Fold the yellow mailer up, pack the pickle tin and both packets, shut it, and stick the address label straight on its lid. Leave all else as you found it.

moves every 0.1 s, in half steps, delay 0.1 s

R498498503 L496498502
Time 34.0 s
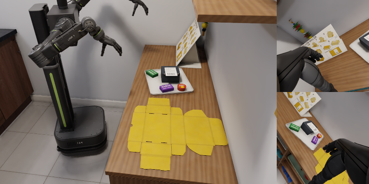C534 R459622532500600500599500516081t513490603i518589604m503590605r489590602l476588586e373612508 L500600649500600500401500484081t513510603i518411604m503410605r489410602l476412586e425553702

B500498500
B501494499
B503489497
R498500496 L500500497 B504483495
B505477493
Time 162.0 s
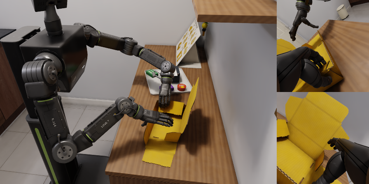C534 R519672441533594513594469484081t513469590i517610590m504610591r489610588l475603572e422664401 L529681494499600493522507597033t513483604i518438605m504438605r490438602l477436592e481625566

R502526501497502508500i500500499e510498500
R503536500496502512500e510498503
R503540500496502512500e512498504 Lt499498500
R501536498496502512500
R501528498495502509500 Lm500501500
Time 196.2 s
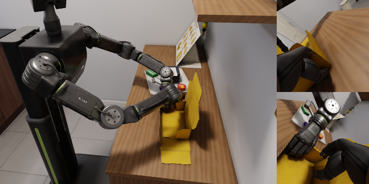C534 R544670477518597517535477591040t512513605i518565605m503567609r490566602l477568592e467639408 L532693499502600491516508598004t514463602i518446604m503447604r489447602l477446591e478631564

R469490403504544508500
R477494432504530505500m500500499
R490498464502516504500
R496502489
R501502498
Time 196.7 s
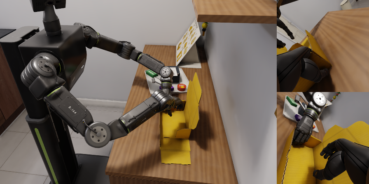C534 R539668462518597515556477580040t512513605i518566605m503566605r490566602l477568592e459642396 L532692499502600491516508598004t514463602i518446604m503447604r489447602l477446591e478631564

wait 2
Rt501499500i500501500m500499500
Rt501494500i499507501m500492497r500495499l500499500
Rt500486501i497515501m501478483r500478489l502486498
Rt500483500i496517500m502473467r501469472l505470485
Rt500482498i496515498m502481463r502474460l505467467
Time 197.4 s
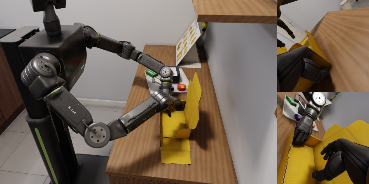C534 R539668462517597515556477579047t512504606i516577607m504550595r490552596l478559591e459642396 L532693499502600491516508598004t514463602i518446604m503447604r489447602l477446591e478631564

Ri498509497r501489467l502481464
Rm500498491r501498481
Rm500500496l500501490
Rm500500498r500500498l501500496
Rr500500499l501500497
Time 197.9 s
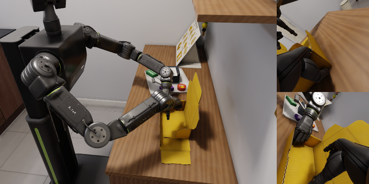C534 R539668462517597515556477579059t513489603i513586605m505537563r492533556l482533552e459642396 L532693499502600491516508598004t514463602i518446604m503447604r489447602l477446591e478631564

hold
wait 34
R492500481500510500500t500508501i499496500
R481498460502520501500t500511498i499491494
R468496437504530501500t500514493i500489491
R460494424504536501500t500513487i500492488
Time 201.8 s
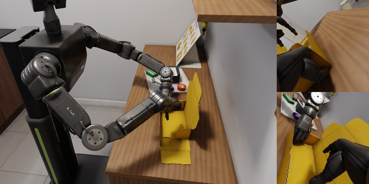C534 R536668457519597514563477574042t513501602i512575602m505537562r492533556l482533550e455643392 L532693499502600491516508598004t514463602i518446604m503447604r489447602l477446591e478631564

R458496420504540501500t500510489i501493490
R456500420503542502500t500507499i501494499m500500499r500500499l500500499
R456510426503542502500t500499499i500500498m499500500r500501500
R457524431505540504500t500501499i500499499m499500500
R465550447503536502500t500511496i501489496m500500499r500500499l500500499
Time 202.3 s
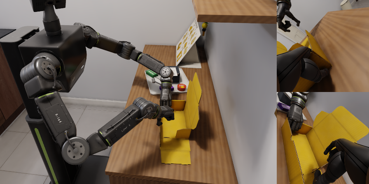C534 R527668440522597512582475551031t513510593i513569593m505537562r492534555l482533550e439647381 L532693499502600491516508598004t514463602i518446604m503447604r489447602l477446591e478631564

R474572465503528502500t500500498i500500498m501500500r500499500l500500501
R486580482502518501500t500504498i500496497r500500499l500500501
R499574492t500495499i499505500m500500501r500500501
R511550499
R523526503499498502500
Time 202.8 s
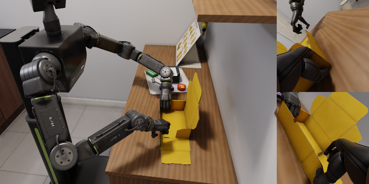C534 R524682435523597510589475539026t513512590i513566591m505537562r492534556l482533550e431652382 L531693499502600491515508598004t514463602i518446604m503447604r489447602l477446591e478631564

R539508505499484502500
R554500509499470502500
R562498518500458500500
R561496529500454500500
R553494546501454498500
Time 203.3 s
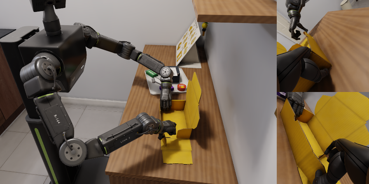C534 R533683438519597514579476557029t513511591i513567592m505537562r492534556l482533550e443646383 L532693499502600491515508598004t514463602i517446604m503447604r489448602l477446591e478631564

R542494560500454500500
R526496568500454500500
R509498570500452500500t500501500
R490500568500452500500
R477500566500452500500
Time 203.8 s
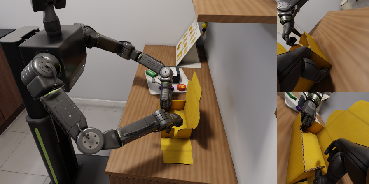C534 R538682451514597520555476580029t512511591i513567592m505537562r492534556l482533550e455642391 L532693499502600491515508598004t514463602i518446604m503447604r489448602l477446591e478631565

R466500557500452500500
R459502549500454500500
R456504537500456500500
R458504528500462500500
R469504517500474500500t501500500
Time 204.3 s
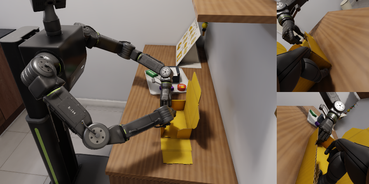C534 R529682461507597523525476594028t512511591i513567592m505537562r492534556l482533550e458642395 L532693499502600491515508598004t514463602i518446604m503447604r489448602l477446591e478631564

R487504507500490503500
R516502492500512503500
R541498476500530503500t502500500
R555496459500542500500
R553496445500548500500
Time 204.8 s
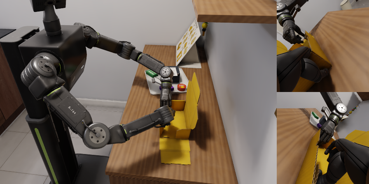C534 R532682459508597523533476591028t513511591i513567592m505537562r492534556l482533550e458642395 L531693499502600491516508598004t514463602i518446604m503447604r489448602l477446591e478631564

R541498438500548497500t501500499e481494463
R527500432501548498500
R513502434500548500500t499500500
R502502441500546500500
R498500460498532499500
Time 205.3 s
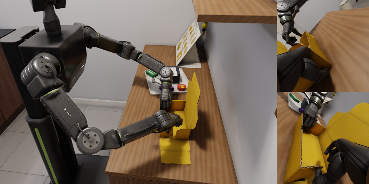C534 R538682446515597519562476575028t513511590i513567592m505537562r492534556l482533550e452642387 L531693499502600491516508598004t514463602i518446604m503447604r489448602l477446591e478631564

hold
R501500496500506500500
hold
hold
hold
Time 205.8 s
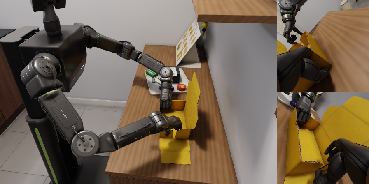C534 R537682443517597517568476570028t513511591i513567592m505537562r492534556l482533550e450642385 L531693499502600491516508598004t514463602i518446604m503447604r489448602l477446591e478631564

L502502501500500500500
hold
hold
hold
Li499509497m500504498
hold
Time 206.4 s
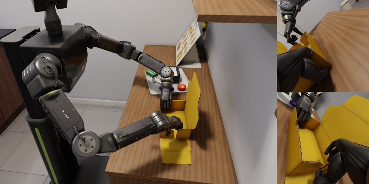C534 R538682443517597517568476570028t513511591i513567592m505537562r492534556l482533550e450642385 L532692499502600491516509598004t514463602i517446605m503446605r489447602l477446591e478631565

L497498500500500500500
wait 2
R497500500
Lt500493497i500506498m500503499r500501500
Lt500499500i500501500m500501500r500501500
Lt500501500i500499500m500499500r500499500l500499500
Lt500501500i500498500m500498500r500498500l500498500
Lt500502500i500498500m500498500r500497500l500497500
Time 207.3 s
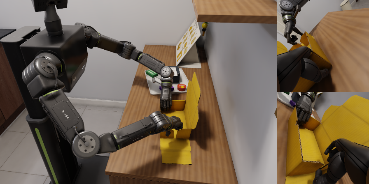C534 R538682443517597517568476570028t513511591i513567592m505537562r492534556l482533550e450642385 L532692499502600491516509598007t514465602i517445605m503445605r489447602l477446591e478631565

Lt500502500i500498500m500497500r500497500l500497500
Lt499511501i500494500m500494500r500494500l500493500
Lt499513502i500494500
Lt499512502i501496500m500498500
Lt500508501i501500500m501500500
